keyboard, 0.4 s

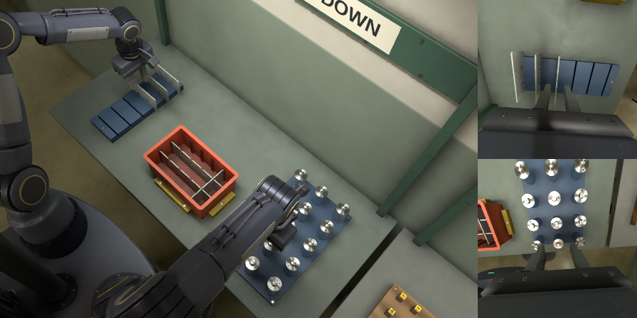R 87 957 330, 0 100 0, 72 0 -69, 50. L -269 1033 840, 0 100 0, -69 0 -72, 26. Base. Camera 1138, 2 87 49, 100 -3 0

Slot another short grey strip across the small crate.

L> d1 f44 w1
